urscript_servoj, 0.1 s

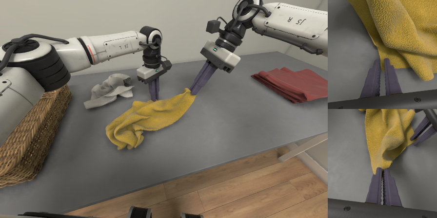R joints 104 25 -95 66 -56 86 -68, 533 -72 891, -14 40 -91, 94 33 0, 5. L joints 97 12 -97 56 -82 89 -81, 586 96 796, 0 0 -100, -82 57 0, 10. Torso joints 199. Base. Head 6 46. Camera 150 8 1170, 69 7 -72, 10 -100 0
servoj([1.8145, 0.4386, -1.6630, 1.1544, -0.9707, 1.5075, -1.1828]) # right
rq_move(246) # right
servoj([1.6864, 0.2150, -1.6932, 0.9836, -1.4232, 1.5527, -1.4174]) # left
rq_move(235) # left
set_torso([0.199])
set_base([0.000, 0.000, 0.0000])
set_head([0.0986, 0.7989])

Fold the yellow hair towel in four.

servoj([1.8143, 0.4376, -1.6630, 1.1525, -0.9704, 1.5082, -1.1831]) # right
rq_move(242) # right
servoj([1.6856, 0.2268, -1.6944, 1.0038, -1.4246, 1.5489, -1.4096]) # left
rq_move(239) # left
set_base([0.000, 0.000, -0.0001])
